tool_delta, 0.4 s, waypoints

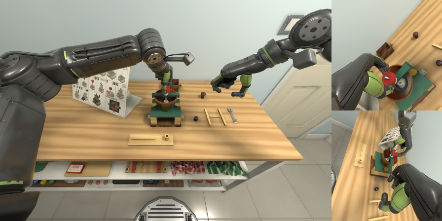R 210 255 325, 0 100 0, -90 1 43, 19, tips 17 23 106, 17 71 108, 6 44 74, -10 40 66, -22 39 59. L 1 298 431, -1 100 1, -26 0 -97, 31, tips 14 -23 124, 24 -69 125, 6 -69 125, -10 -43 56, -22 -42 51. Base. Head 0 46. Camera 497, 0 72 70, 100 0 0

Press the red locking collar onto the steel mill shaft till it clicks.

R500500500500500500501t500500500i500500500m500500500r500500500l500500500 L500500502499500500485t502481495i499510498m500509497r500500500l500500500 B500500500 E500500
